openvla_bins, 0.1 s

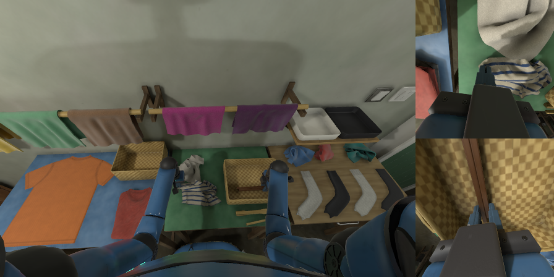R 320 273 895, 0 62 79, -5 -78 62, 21. L -161 257 891, 6 62 78, 100 -7 -2, 2. Base. Head -3 52. Camera 1684, 0 -62 -78

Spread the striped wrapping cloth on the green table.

128 129 129 128 128 128 35 128 128 128 128 128 128 12 128 128 128 128 128
